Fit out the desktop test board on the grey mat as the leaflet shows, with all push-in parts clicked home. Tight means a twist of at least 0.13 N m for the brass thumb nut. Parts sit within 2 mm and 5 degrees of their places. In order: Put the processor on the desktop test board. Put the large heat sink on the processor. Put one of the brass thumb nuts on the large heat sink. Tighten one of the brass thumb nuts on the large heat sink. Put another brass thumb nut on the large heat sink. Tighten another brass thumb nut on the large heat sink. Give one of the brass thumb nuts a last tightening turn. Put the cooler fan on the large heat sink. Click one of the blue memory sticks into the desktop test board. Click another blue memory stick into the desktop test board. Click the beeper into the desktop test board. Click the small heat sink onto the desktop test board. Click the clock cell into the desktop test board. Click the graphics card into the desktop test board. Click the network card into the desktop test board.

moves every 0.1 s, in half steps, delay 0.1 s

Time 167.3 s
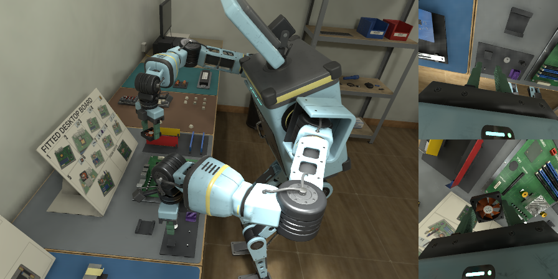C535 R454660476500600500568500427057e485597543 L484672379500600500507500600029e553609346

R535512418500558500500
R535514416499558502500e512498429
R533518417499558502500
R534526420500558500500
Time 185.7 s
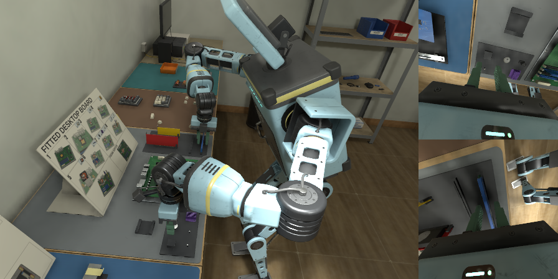C535 R506689511500600500600500493026e490610582 L484672379500600500507500600029e553610346

hold
R500500500
hold
hold
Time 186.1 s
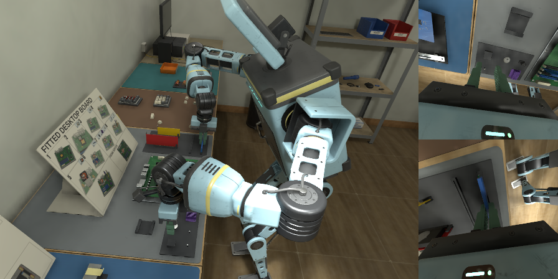C535 R506689511501600500600499493004e490610582 L484672379500600500507500600029e553610346

hold
R500474500
R500448497
R498430483e499452489
R494422465e492446471
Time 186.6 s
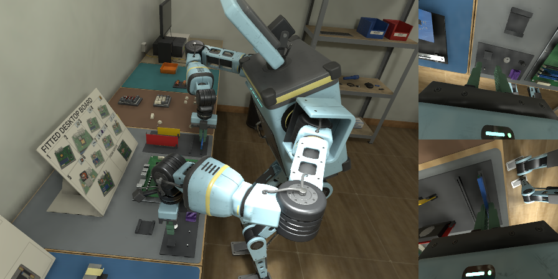C535 R505679509500600500600500493004e491604581 L484672379500600500507500600029e553610346

R489432436e482456438
R485450415e476470416
R483466404
R481478400
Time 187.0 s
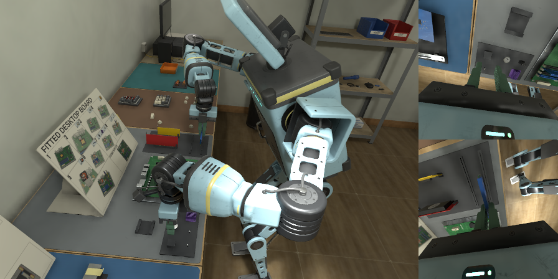C535 R503668495500600500600500493004e486596565 L484672379500600500507500600029e553609346

R482488398
R481494397
R482500398
R482506398e504504402
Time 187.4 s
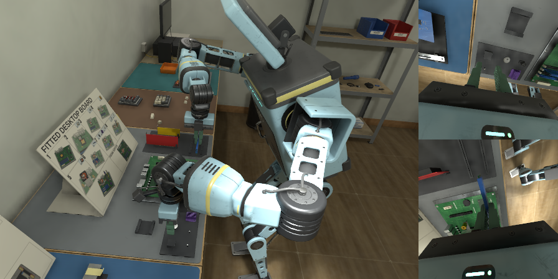C535 R499666473501600501600499493004e485598543 L484672379500600500507500600029e553610346

R481516400
R480524401
R482540408
R483552421
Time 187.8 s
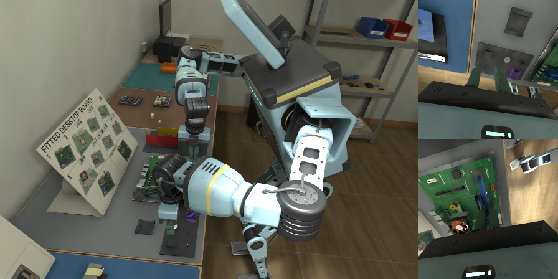C535 R495669451501600501600499493004e488602523 L484672379500600500507500600029e553610346

R487556447497500500500
R492550474
R498530493
R500510500
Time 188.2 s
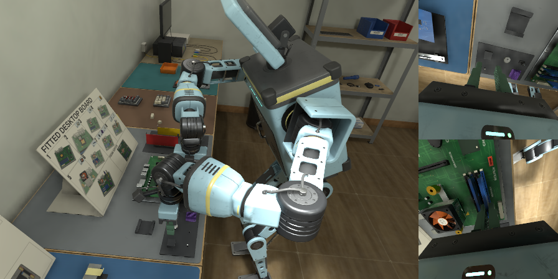C535 R493681441501600500600499493004e490609515 L484672379500600500507500600029e553610346

hold
R499500502
hold
hold
R500506503
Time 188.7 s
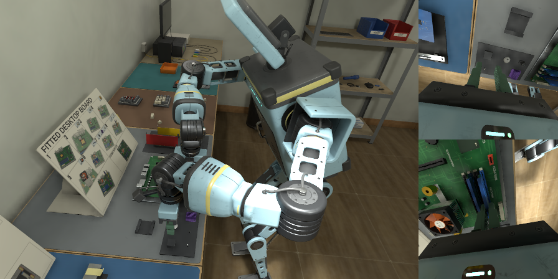C535 R493681441501600500600499493004e490609515 L484672379500600500507500600029e553610346

R502512504
R502516501
R500514500
R500514500
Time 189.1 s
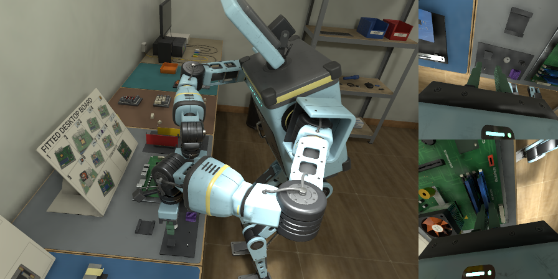C535 R493684441501600500600499493004e490611515 L484672379500600500507500600029e553610346

R500514500
hold
hold
R500520500
R500526500
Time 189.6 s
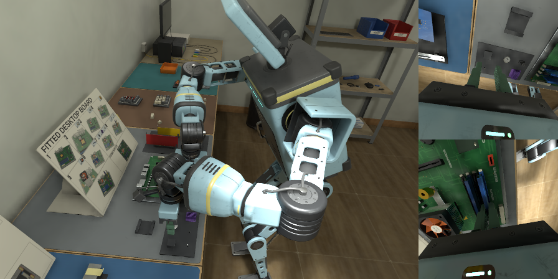C535 R493684441500600500600500493004e490611515 L484672379500600500507500600029e553610346

R500532500
R500536500
R500538500
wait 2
R500542500
R500544500
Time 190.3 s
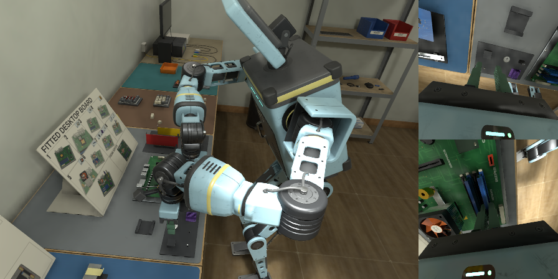C535 R493684441500600500600500493004e490611515 L484672379500600500507500600029e553610346

hold
hold
R500548500
R500550500
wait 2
R500554500
R500556500
hold
R495502496500500500500 L495504496
hold
R497504498
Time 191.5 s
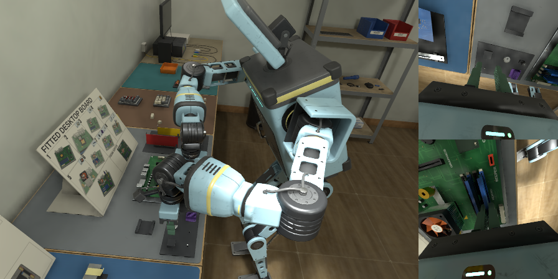C535 R492684441500600500600500493004e490611515 L483672379500600501507499600029e553610346

hold
R502496501500500500500
R504498501
R509500505
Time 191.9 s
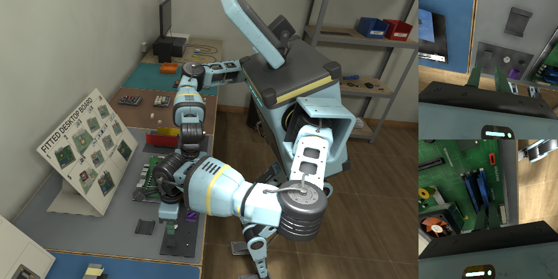C535 R492684441499600500600501493004e490611515 L484672379500600500507500600029e553610346

R512496507500500497500
R512494504
R512494501
hold
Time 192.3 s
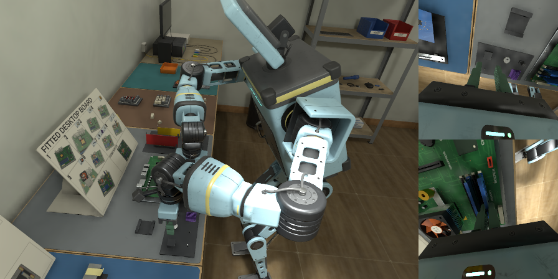C535 R494683442501600500600499493004e490610516 L484672379500600500507500600029e553610346

hold
hold
R500500500
R500492500
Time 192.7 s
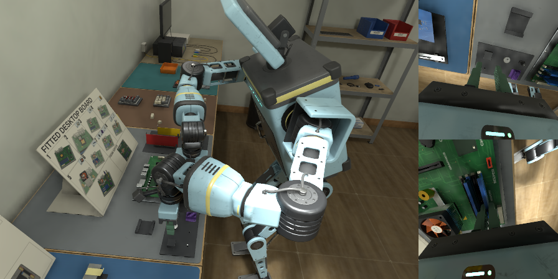C535 R494683442501600500600499493004e490610516 L484672379500600500507500600029e553610346

R500482500
R500480500
hold
R500498500
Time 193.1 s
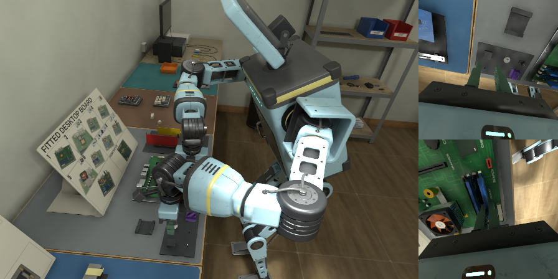C535 R494679442501600500600499493004e490608516 L484672379500600500507500600029e553610346

hold
hold
R498510499
R496518495
R496520495
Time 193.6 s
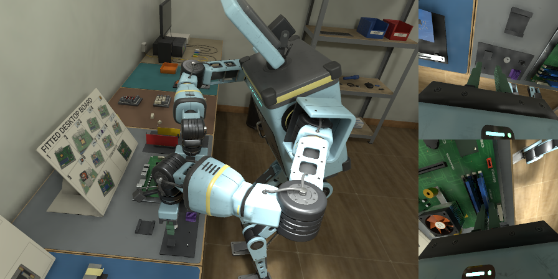C535 R494681441501600500600499493004e490610516 L484672379500600500507500600029e553610346

R498518499
R502518501
R500516500
R500510500
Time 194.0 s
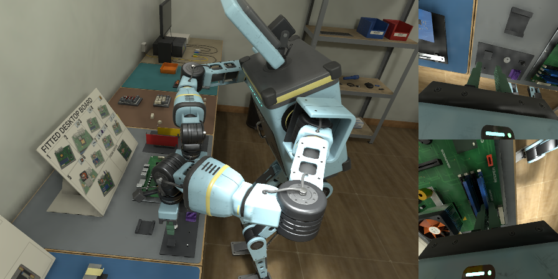C535 R494685441501600500600499493004e490612515 L484672379500600500507500600029e553610346

R500506500
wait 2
R500514500
R500522500
R500530500
